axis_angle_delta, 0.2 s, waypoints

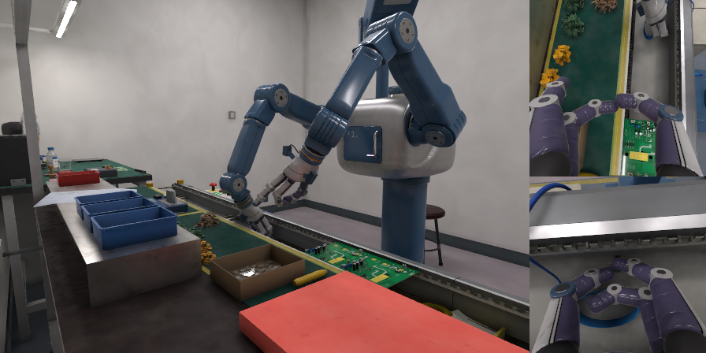R 438 -196 12, -53 1 -85, 2 100 0, 0, tips 0 -12 137, 12 1 140, -12 -22 98. L 571 63 197, 10 -56 -82, -99 -4 -10, 29, tips 0 6 126, 12 -74 147, -12 -6 129. Camera 1102 716 394, -58 -80 -15, -81 59 -1

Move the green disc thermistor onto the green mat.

right position: 0.4 0.2 1.3; thumb: 0.0 0.3 -0.2; index: 0.0 -0.6 -0.4; middle: 0.0 0.0 0.0
left gripper: 2.9; thumb: 0.0 0.0 0.0; index: 0.0 0.0 0.0; middle: 0.0 0.0 -0.1
